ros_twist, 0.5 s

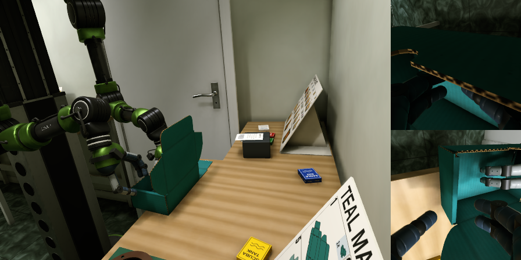R 462 -129 917, 29 41 -86, -7 91 41, 46, tips 0 -32 145, 12 31 147, -12 31 147. L 469 3 825, 22 -56 -80, 21 83 -52, 16, tips 0 15 144, 12 -18 147, -12 -18 147. Base. Camera 895 -592 1247, -41 86 -31, 91 39 -13

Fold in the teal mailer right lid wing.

right_twist: {linear: {x: 0.103, y: -0.094, z: 0.089}, angular: {x: 1.09, y: -0.22, z: 0.36}}
right_gripper: {position: 0.066}
right_thumb: {thumb_x: 0.000, thumb_y: -0.009, thumb_z: 0.000}
right_index: {index_x: 0.000, index_y: 0.010, index_z: 0.000}
right_middle: {middle_x: 0.000, middle_y: 0.011, middle_z: 0.000}
left_twist: {linear: {x: -0.001, y: 0.000, z: 0.003}, angular: {x: 0.00, y: 0.00, z: 0.00}}
left_gripper: {position: 0.051}
left_thumb: {thumb_x: 0.000, thumb_y: 0.006, thumb_z: -0.001}
left_index: {index_x: 0.000, index_y: 0.000, index_z: 0.000}
left_middle: {middle_x: 0.000, middle_y: 0.000, middle_z: 0.000}
cmd_vel: {linear: {x: 0.000, y: 0.000}, angular: {z: 0.000}}
